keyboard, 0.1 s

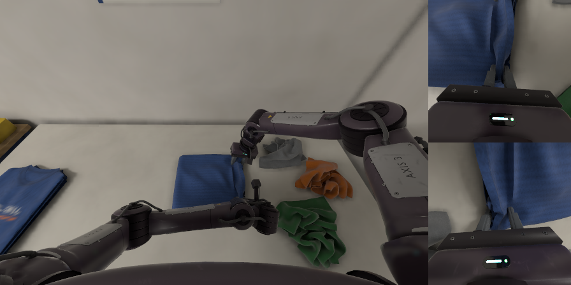R 110 663 430, -20 98 0, -98 -20 1, 37. L 108 660 246, -17 82 55, 98 21 -1, 17. Base. Head 0 50. Camera 1481, 0 77 64, 100 0 0

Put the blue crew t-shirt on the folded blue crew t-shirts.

R> a2 r1 x10 L> a2 x6
